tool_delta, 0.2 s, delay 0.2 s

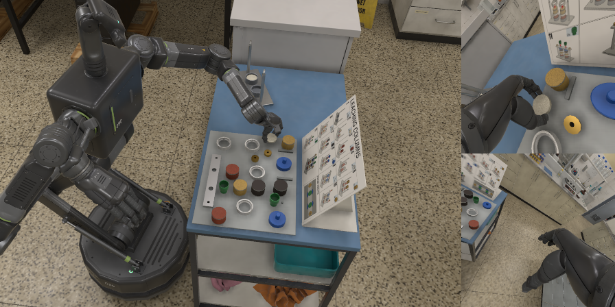R -237 857 560, 0 100 0, 95 0 -32, 96, tips 15 -12 123, 21 106 124, 4 106 125, -13 107 122, -28 104 102. L 205 1244 1165, 0 100 0, -72 0 -69, 44, tips 15 -17 125, 24 -76 125, 6 -76 126, -9 -41 57, -21 -40 52. Base. Camera 1283, 3 76 65, 100 -3 0

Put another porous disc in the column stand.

R501499499500500500500 L412477489500500503485t501486497i499508499m500507498r499498499l500499499 B500500500
